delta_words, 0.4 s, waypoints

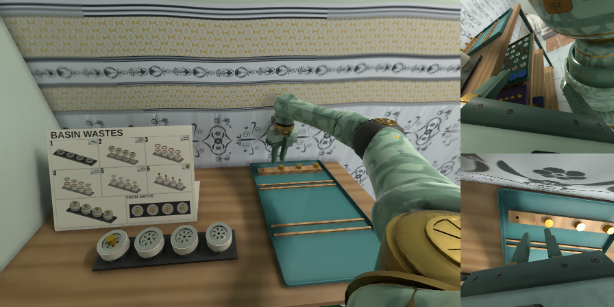R 189 421 611, -1 100 -1, 91 1 42, 29. L -142 525 9, 84 45 31, -6 63 -77, 110. Base. Head -43 33. Camera 506, 0 54 84, 100 0 0

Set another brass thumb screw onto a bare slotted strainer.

R right 23 down 14 away 17 tipaway 0 L right 0 B500500500
